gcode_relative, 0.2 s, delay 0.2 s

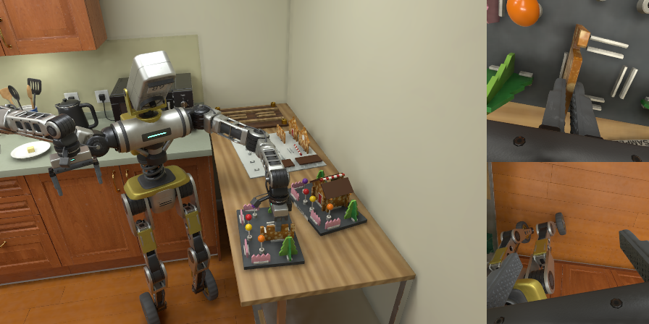R 288 -319 301, 0 0 -100, 0 -100 0, 110. L 593 246 82, -1 1 -100, -91 42 1, 7. Base. Camera 1355 -323 914, -75 43 -51, 51 86 -3

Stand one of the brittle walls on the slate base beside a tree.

T2 G91 G1 X0.0 Y0.0 Z0.0 A0.0 B0.0 C0.0 S6.2
